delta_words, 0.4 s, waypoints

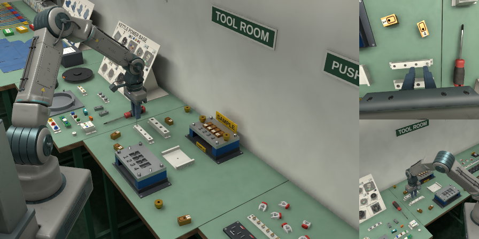R -178 854 1389, 0 100 -1, -55 1 84, 18. Base. Camera 943, 0 53 85, 100 0 0

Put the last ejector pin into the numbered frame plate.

R left 4 down 9 away 26 tipaway 1 B500500500
